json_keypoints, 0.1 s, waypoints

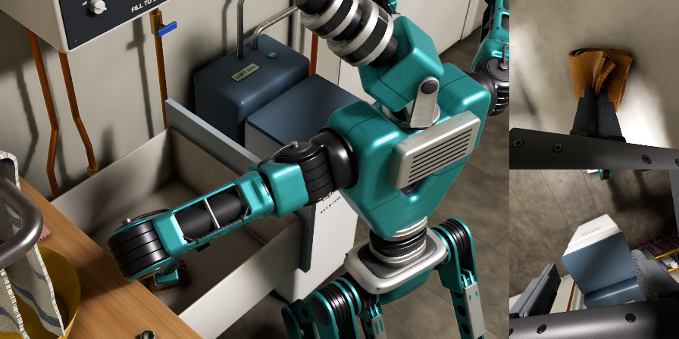R 380 -195 1018, 0 0 -100, 0 100 0, 94. L 313 398 685, 48 -15 -87, -83 26 -50, 6. Camera -669 788 2041, 59 -38 -71, -54 -84 0
{"right": {"points": [379.8, -195.0, 1138.2, 379.9, -252.0, 1018.2, 379.9, -138.0, 1018.2]}, "left": {"points": [255.7, 416.0, 789.4, 302.2, 401.5, 679.0, 323.3, 394.8, 691.7]}}

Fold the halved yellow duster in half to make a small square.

{"right": {"points": [380.2, -195.2, 1138.0, 380.2, -252.1, 1018.0, 380.3, -138.1, 1018.0]}, "left": {"points": [249.4, 417.6, 783.3, 296.1, 403.0, 673.0, 317.1, 396.4, 685.7]}}
